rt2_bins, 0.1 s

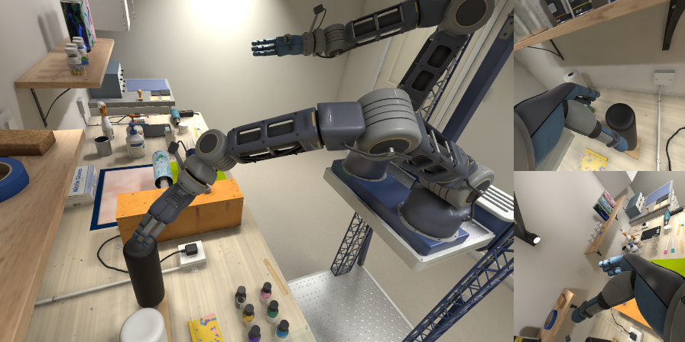R 569 -317 692, 93 36 0, 35 -89 -31, 81, tips 13 -10 103, 18 89 104, 3 90 105, -11 90 102. L 927 -16 362, 36 -32 -88, -66 -75 0, 81, tips 13 11 103, 17 -87 105, 3 -89 105, -11 -90 102. Camera 904 430 797, -36 -75 -56, -93 36 11

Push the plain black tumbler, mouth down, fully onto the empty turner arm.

0 128 128 128 128 128 128 0 128 128 128 128 128 128 128 128 128 128 128 128 121 130 130 128 128 128 0 128 128 128 128 128 128 128 128 128 128 128 128
